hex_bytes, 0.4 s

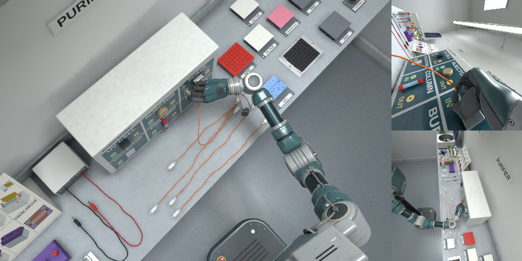R -11 1284 501, -86 47 19, -49 -67 -56, 3, tips 18 33 107, 18 57 108, 7 45 62, -10 44 56, -22 42 51. Base. Camera 1483, 1 96 28, 100 -1 0

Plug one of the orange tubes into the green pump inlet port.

84D82B7BF800800800FFF7ED7CF8367EE82D834800800800800800800800800800800800800
